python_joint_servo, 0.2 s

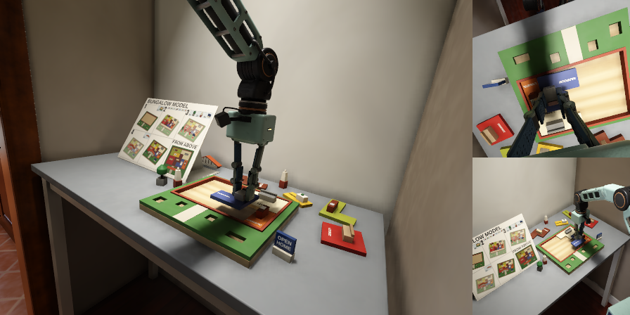R joints 4 43 3 81 -3 56 -13, 609 -20 83, -1 -1 -100, -23 97 -1, 25. Torso joints 338. Base. Camera 255 -361 283, 66 71 -24, 74 -66 10
arm.servo_j([0.064, 0.755, 0.054, 1.414, -0.055, 0.979, -0.222])
arm.gripper.move(0.025)
torso.move(0.338)
base.move(0.000, 0.000, 0.000)

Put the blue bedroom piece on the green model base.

arm.servo_j([0.076, 0.778, 0.058, 1.407, -0.065, 0.957, -0.258])
arm.gripper.move(0.000)
